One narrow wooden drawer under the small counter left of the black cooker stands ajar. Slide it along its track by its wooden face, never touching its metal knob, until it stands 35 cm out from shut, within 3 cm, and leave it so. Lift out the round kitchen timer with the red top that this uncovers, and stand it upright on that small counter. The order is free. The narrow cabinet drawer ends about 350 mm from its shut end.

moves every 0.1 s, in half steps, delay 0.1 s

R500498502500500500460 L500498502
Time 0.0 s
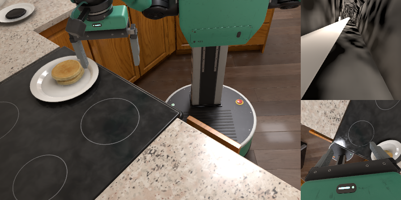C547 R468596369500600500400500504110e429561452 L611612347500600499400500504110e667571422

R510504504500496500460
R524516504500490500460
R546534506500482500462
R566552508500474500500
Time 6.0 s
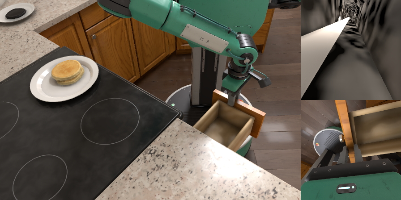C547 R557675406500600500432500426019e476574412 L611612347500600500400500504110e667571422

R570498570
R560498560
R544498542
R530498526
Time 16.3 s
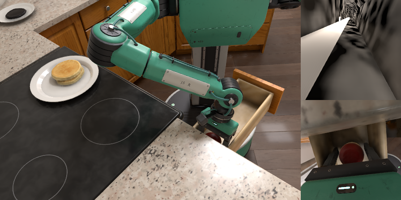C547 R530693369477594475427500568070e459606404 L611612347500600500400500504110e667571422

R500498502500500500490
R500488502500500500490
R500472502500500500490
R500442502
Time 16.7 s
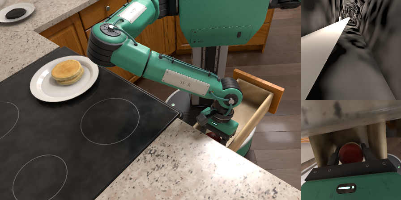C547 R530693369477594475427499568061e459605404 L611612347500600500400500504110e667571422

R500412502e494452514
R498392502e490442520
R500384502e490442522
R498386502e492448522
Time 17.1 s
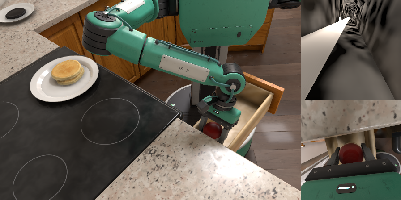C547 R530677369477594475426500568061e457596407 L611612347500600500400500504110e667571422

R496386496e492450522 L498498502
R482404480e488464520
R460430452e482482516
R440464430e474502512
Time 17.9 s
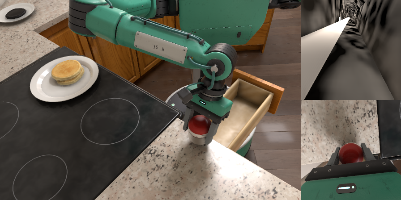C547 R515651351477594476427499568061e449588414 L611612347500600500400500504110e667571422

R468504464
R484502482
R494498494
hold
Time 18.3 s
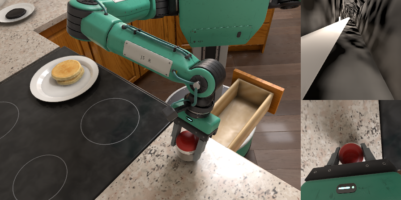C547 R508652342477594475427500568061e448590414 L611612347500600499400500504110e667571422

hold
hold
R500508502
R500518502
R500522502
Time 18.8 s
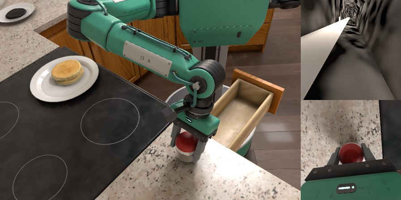C547 R507653342477594475427500568061e448591414 L611612347500600500400500504110e667571422

R500518502
R500510502
hold
hold
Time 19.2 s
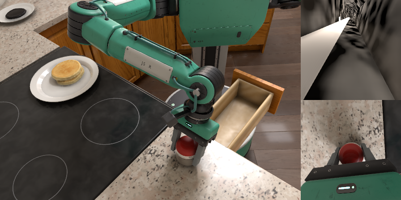C547 R507657342477594475427500568061e447593413 L611612347500600500400500504110e667571422

hold
R500502502500500500535
hold
hold
hold
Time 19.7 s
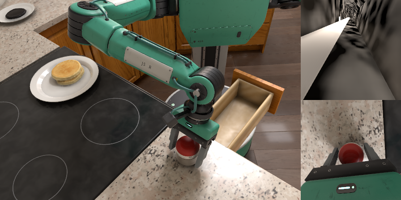C547 R507657342477594475427500568087e448593413 L611612347500600500400500504110e667571422

hold
hold
R500490502
R500478502
R500454502
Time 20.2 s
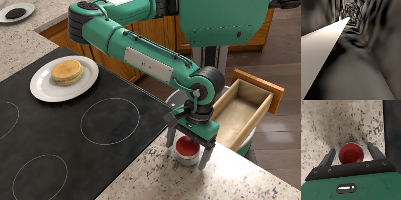C547 R508657342477594475427500568096e448593413 L611612347500600500400500504110e667571422

R498428502e508466510
R498416502
R500420502
R500436502
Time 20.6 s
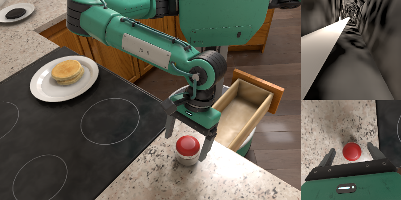C547 R507644342477594475427500568096e448586415 L611612347500600500400500504110e667571422

R500458502
R500478502
hold
hold
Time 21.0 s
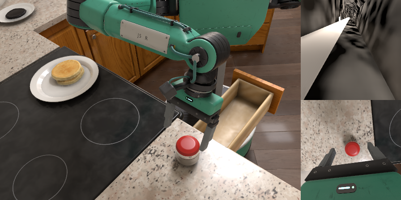C547 R508634342477594475427500568096e449583416 L611612347500600500400500504110e667571422

hold
hold
hold
hold
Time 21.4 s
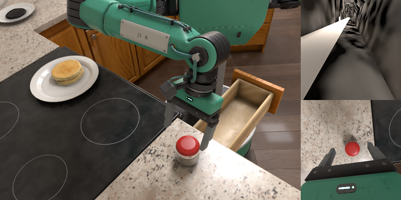C547 R508634342477594475427500568096e449583416 L611612347500600500400500504110e667571422

hold
hold
hold
hold
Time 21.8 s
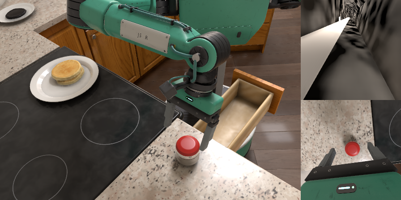C547 R508634342477594475427500568096e449583416 L611612347500600500400500504110e667571422

done
